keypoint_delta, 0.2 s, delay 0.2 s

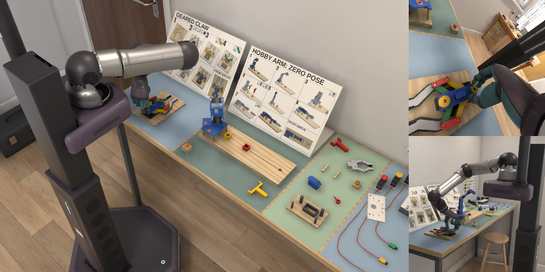R -282 1195 1342, 0 100 0, 2 0 -100, 25, tips 15 26 125, 25 66 126, 6 66 125, -10 43 57, -22 41 51. Base. Camera 1248, -2 72 70, 100 3 0

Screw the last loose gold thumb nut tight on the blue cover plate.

R500495500500501496500501505t500501500i499500499m500501500r500500507l500499506 B500500500
